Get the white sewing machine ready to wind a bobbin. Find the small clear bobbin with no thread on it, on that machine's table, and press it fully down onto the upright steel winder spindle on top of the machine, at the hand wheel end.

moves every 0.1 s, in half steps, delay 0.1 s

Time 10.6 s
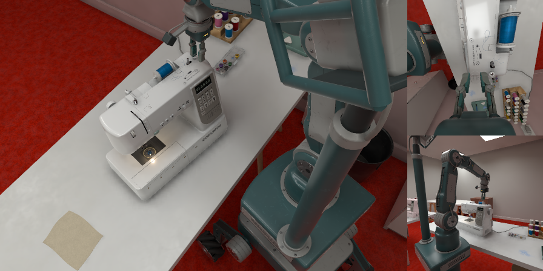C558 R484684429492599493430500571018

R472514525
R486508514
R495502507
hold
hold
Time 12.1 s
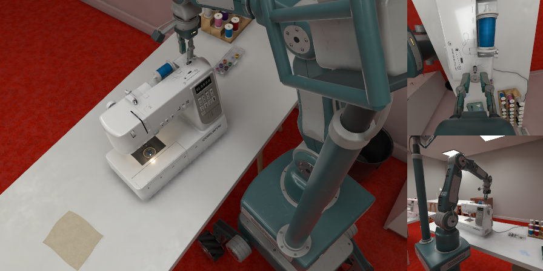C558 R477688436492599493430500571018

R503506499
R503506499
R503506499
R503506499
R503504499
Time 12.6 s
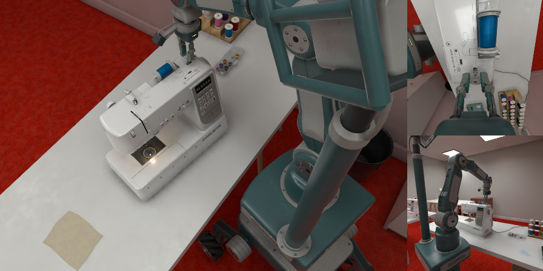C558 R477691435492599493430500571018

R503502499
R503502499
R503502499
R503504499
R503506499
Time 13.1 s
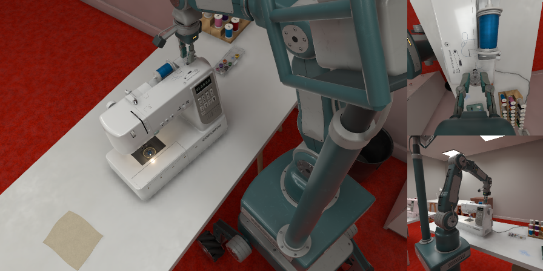C558 R477693435492599493430500571018

R503508499
R503508499
R503506499
R503506499
R503506499
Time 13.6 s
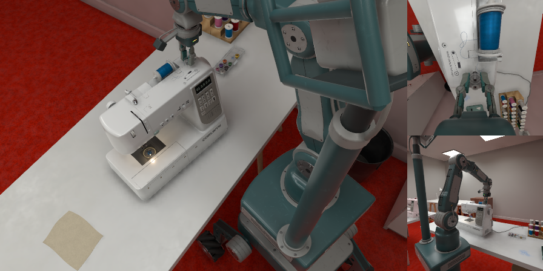C558 R477695436492599493430500571018

R503506499
R503506499
hold
hold
R503498499
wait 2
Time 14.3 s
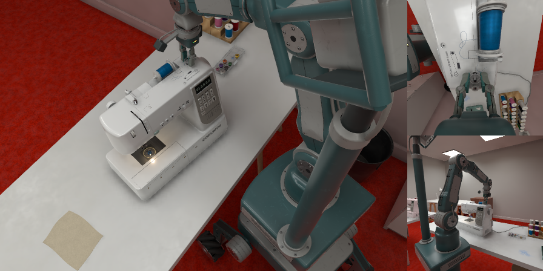C558 R477696436492599493430500571018

hold
R503496499
hold
hold
hold
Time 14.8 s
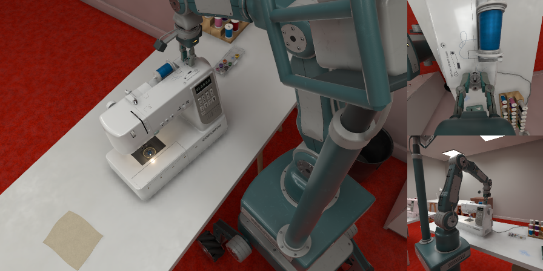C558 R477696436492599493430500571018

R503498499500500500522
R503502499
R503506499
hold
hold
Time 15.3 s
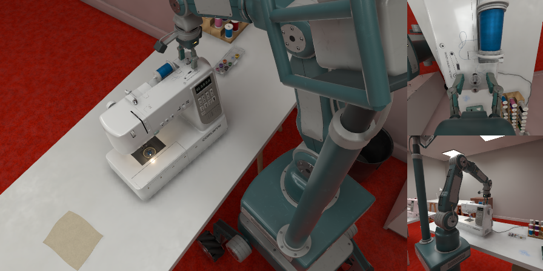C558 R477697436492599493430500571040

R503492499
R503482499
R503466499
R503452499500500500530
R503440499
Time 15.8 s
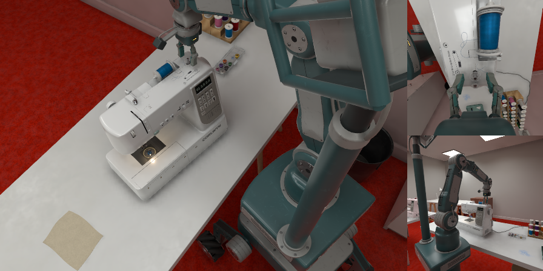C558 R477693435492599493430500571040

R502432501
R504434500
R504442500
R503458499
R502474501
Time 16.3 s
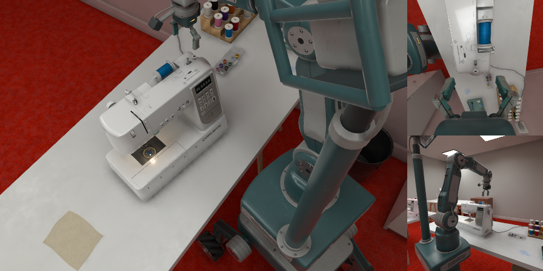C558 R477677435492599493430500571070

R502486501
hold
hold
hold
hold
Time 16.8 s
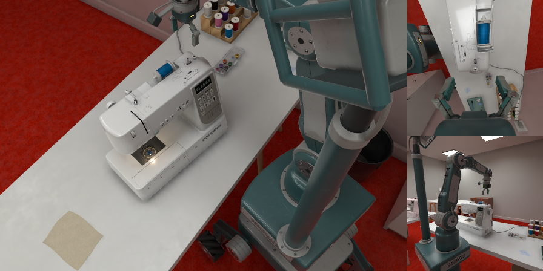C558 R477675436492599493430500571070

hold
hold
hold
hold
hold
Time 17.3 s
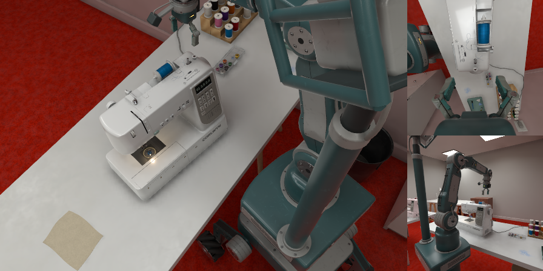C558 R477675436493599493430500571070

done
